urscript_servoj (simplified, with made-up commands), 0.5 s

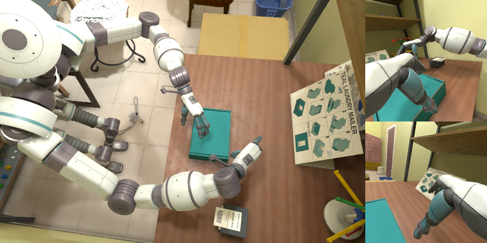R joints 85 23 -23 72 76 -63 -18, 963 -112 938, 11 53 -84, 75 51 42, 85, tips 21 -14 152, 22 128 153, 8 54 93. L joints 94 46 -68 115 62 -36 36, 713 -35 909, 4 -53 -85, -76 54 -37, 112, tips 21 8 153, 30 -124 155, 5 -124 155. Torso joints 353. Base. Camera 750 -447 1881, -8 41 -91, 99 12 -3
right: servoj([1.4841, 0.3973, -0.4064, 1.2500, 1.3225, -1.0913, -0.3102])
right: rq_move(73)
right: set_thumb([0.021, -0.014, 0.152])
right: set_index([0.022, 0.128, 0.153])
right: set_middle([0.008, 0.054, 0.093])
left: servoj([1.6339, 0.8096, -1.1876, 2.0024, 1.0881, -0.6223, 0.6351])
left: rq_move(16)
left: set_thumb([0.021, 0.008, 0.153])
left: set_index([0.030, -0.124, 0.155])
left: set_middle([0.005, -0.124, 0.155])
set_torso([0.353])
set_base([0.000, 0.000, 0.0000])

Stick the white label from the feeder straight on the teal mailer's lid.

right: servoj([1.2919, 0.5204, -0.3398, 1.5488, 1.1001, -0.9232, -0.0608])
right: rq_move(112)
right: set_thumb([0.021, -0.001, 0.154])
right: set_index([0.021, 0.115, 0.155])
left: servoj([1.6951, 0.8356, -1.2152, 1.9435, 1.2832, -0.6212, 0.4107])
left: set_middle([0.005, -0.123, 0.155])
